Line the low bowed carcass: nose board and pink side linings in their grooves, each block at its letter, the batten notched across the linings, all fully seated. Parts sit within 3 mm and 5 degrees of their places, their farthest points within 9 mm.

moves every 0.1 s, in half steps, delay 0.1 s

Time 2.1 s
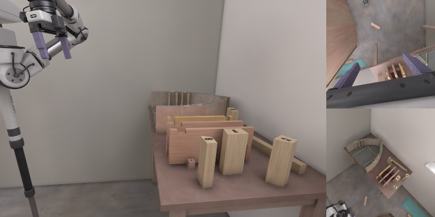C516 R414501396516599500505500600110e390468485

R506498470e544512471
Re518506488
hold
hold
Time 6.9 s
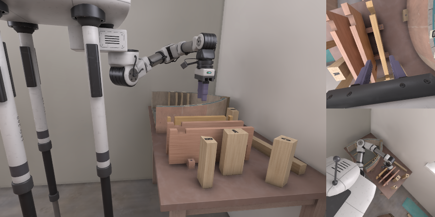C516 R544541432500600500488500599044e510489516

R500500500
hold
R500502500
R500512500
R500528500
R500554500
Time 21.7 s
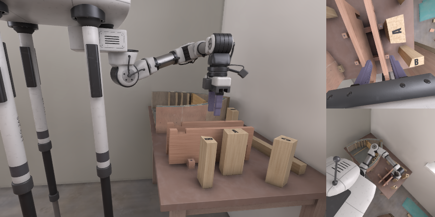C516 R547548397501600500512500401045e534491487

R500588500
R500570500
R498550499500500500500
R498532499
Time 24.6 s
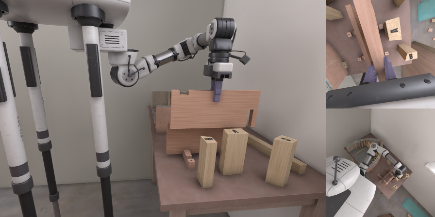C516 R547532398501600500512500401018e531484487

R487460583e458504569
R485480604
R485490611
R484496612
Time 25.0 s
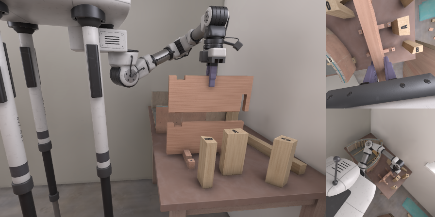C516 R545523413501600500512499401018e523483500

R484500612
R483500614e409508579
R484500612e403506573
R482498612e396502563
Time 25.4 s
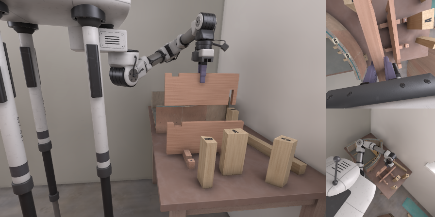C516 R542523437500600500512500401018e506487518

R484500612501500503500e394502554
R484498612e389496543
R485498611e392498536
R485498611e392494525
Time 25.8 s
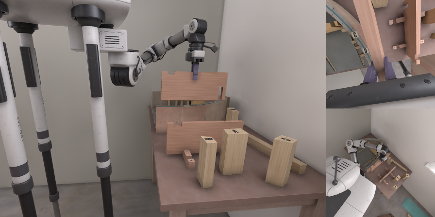C516 R538523461499600500512500401018e484488530

R485498611e400496517
R485500611e403494510
R484506608e414494504
R486520596e433512505
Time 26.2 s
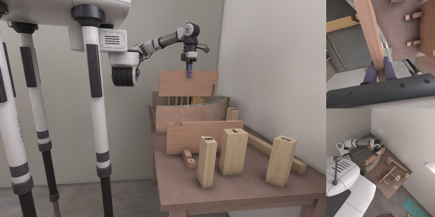C516 R535523485499600500512500401018e462487534

R490532576e456526508
R495534543
R498528514
R500514500500500500500
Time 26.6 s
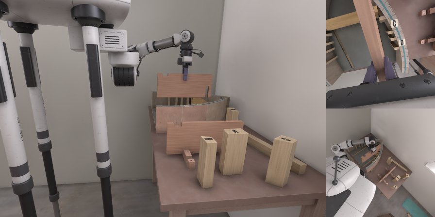C516 R533529501499600500512500401018e451491535

hold
hold
R501504498
R501510498
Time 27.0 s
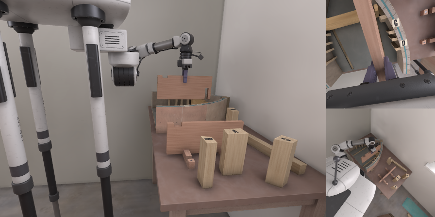C516 R533531502499600500512500401018e451493535

R500514500
R500514500
R500516500
R500518500
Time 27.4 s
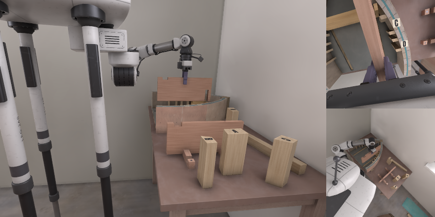C516 R533534501499600500512500401018e451494536

R500528500
R500536500
R498542499
R498542499
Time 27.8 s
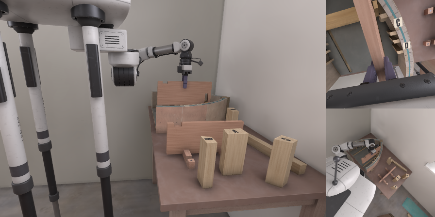C516 R533540502499600500512500401018e451497536

R501536498
R500526500
R500514500
R500506500
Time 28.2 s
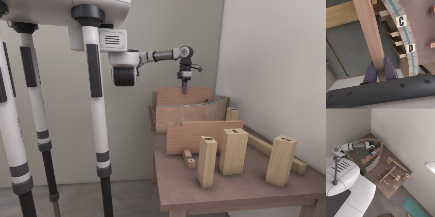C516 R533549501499600500512500401018e450501537

hold
hold
R500498500
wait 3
R498502499
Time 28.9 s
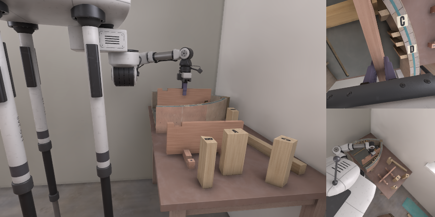C516 R533550501499600500512500401018e450501537

R497506501
R499510502
R500510500499500502500
R500510500
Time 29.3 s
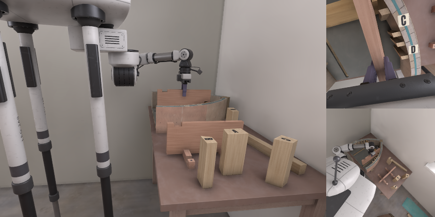C516 R532552502499600500512500401018e450502537

R500512500
R498518499
R498526499
R500534500
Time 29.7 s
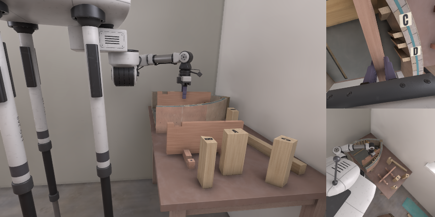C516 R533555502499600500512500401018e450504538

R500540500
R500540500
R498536499
R500528500
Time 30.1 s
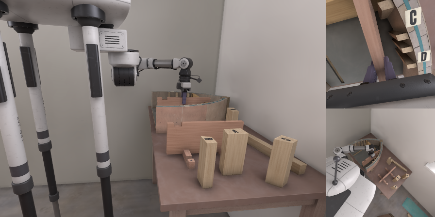C516 R533564502499600500512500401018e450508538

R500520500
R500516500
R499516497
R499516497
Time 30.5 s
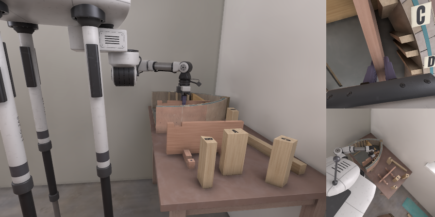C516 R532569502499600500512500401018e450510538

R501516498500500500500
R501518498
R501520498
Re499520502
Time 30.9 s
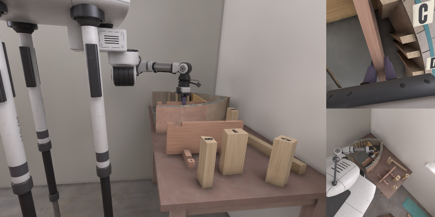C516 R532570502500600500512500401018e450511539

hold
hold
R501510498
R501504498499500502524
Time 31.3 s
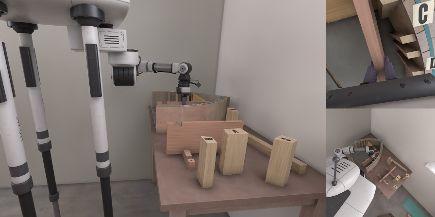C516 R532570502500600500512500401018e450512539

R501502498
hold
hold
R498498499
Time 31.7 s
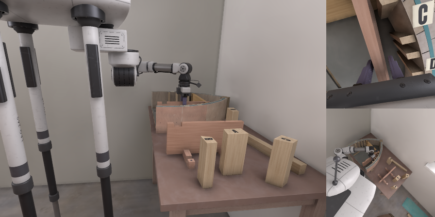C516 R533570502499600500512500401042e450512539

hold
R500496500
R500484500
R499464502
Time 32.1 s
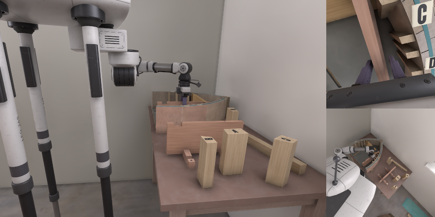C516 R532570501499600500512500401042e450511539

R499434502
R500408500500500500503
R500398494
R503402482
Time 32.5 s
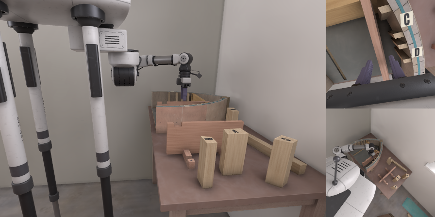C516 R532554501499600500512500401043e450505538

R507424451
R512450418500500500500e552464493
R514474398
R515490389
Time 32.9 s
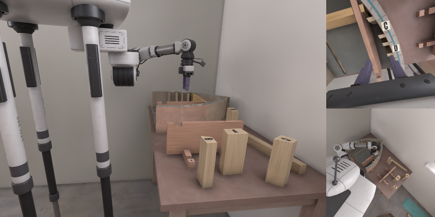C516 R534539489500600500512500401045e456495536

R516498388
R516500388
R518502388
R516502388e600478461
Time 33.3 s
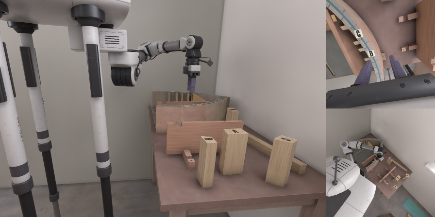C516 R538539465500600500512500401045e474487532

R516500388e612504459
R518498388e611504451
R518500388e611508440
R518500388e608512432
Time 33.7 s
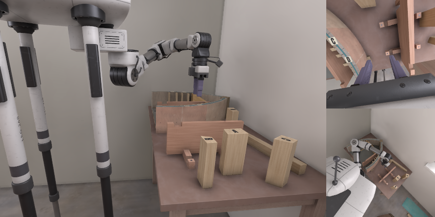C516 R542538441500600500512500401045e497485523

R517504390e598508426
R515508400
R511512427
R506516455
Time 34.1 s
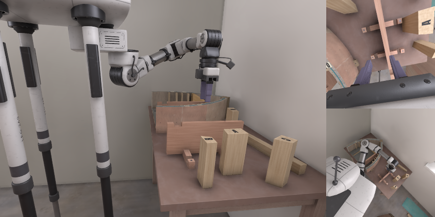C516 R545540418500600500512500401045e518485507

R503512482
hold
R500500500
hold
R500502500
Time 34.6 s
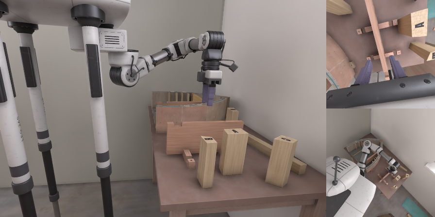C516 R546542414500600500512500401045e522485502

R500512500
R500528500
R500554500501500498500
R498576499
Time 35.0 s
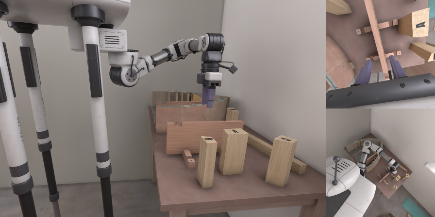C516 R546544414500600500512500401045e522486502

R498588499
R500588500
R500572500e513536499
R498550499e510532502
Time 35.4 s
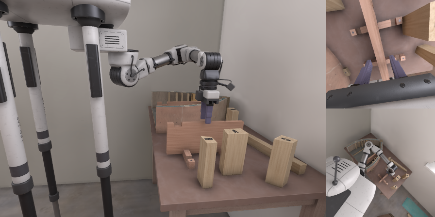C516 R545562414501600500512500401045e525492502

R498530499e506520500
R500518500e504512502
R502508501e501500498
hold
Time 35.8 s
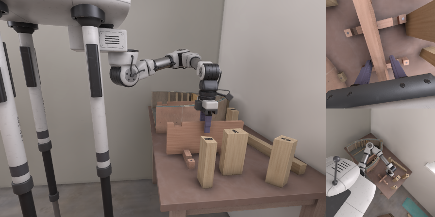C516 R545570414501600500512500401045e527497502

R500500500
R500500500500500500460
R500500500500500500460
R500500500500500500460
hold
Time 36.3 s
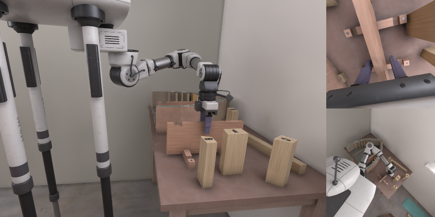C516 R545570414501600500512500401045e527497502

R500500500500500500460
R500500500500500500472
hold
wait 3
R500488500
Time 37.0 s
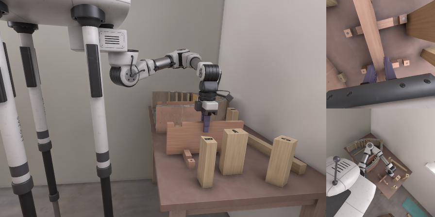C516 R545570414501600501512500401018e527497502

R500474500
R500450500
R500426500
R500406500
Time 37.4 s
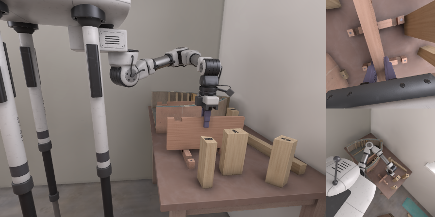C516 R545563414501600500512500401018e526494502

R500394500
R502388501
R501388503e492480499
R500400506e502504501
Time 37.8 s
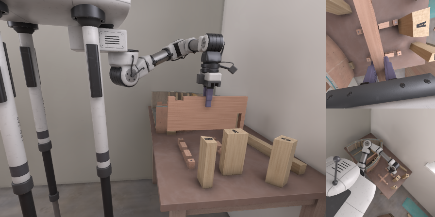C516 R545541414501600500512500401018e521485502

R498416516e493498506
R494438547
R489456580
R487476601e423502577
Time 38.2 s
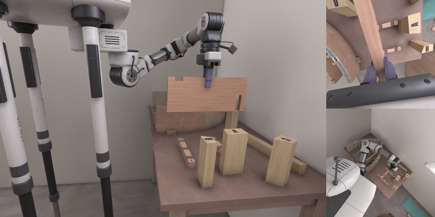C516 R544525421501600500512500401018e519484505

R486490609
R485498611
R485500611e412526566
R485500611e397504555
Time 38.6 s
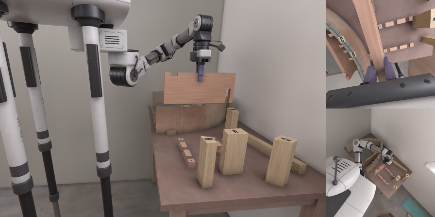C516 R541523444501600500512500401018e502487521

R485498611e390494546
R485498611e390492535
R486498609e396496527
R486498609e405506521
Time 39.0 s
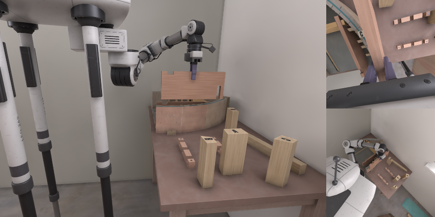C516 R538523468500600500512500401018e479488531

R485498611e407496511
R485498611499500502500e415500508
R486496609e424496501
R486498609e430494497
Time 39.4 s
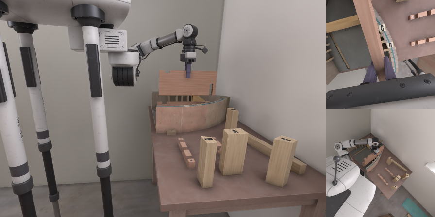C516 R535523492500600499512499401018e460488534

R485498611e442502498
R486496609e450496495
R486498609e456488491
R486498609e468494493
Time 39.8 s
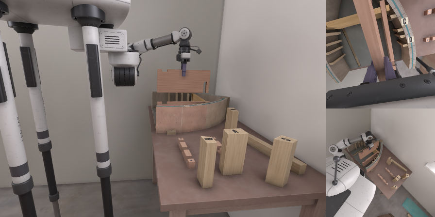C516 R531523516500600499512499401018e446488534

R486498609
R487498609
R487498609
R487500609e498484495
